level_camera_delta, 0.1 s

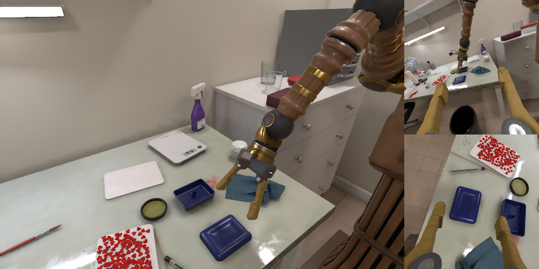R 78 404 384, -45 84 -30, -56 -1 83, 100. L 441 279 166, -64 7 76, 77 6 64, 100. Camera 507, -1 49 87, 100 2 0

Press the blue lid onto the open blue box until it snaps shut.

R491530486501501496500 L500500500
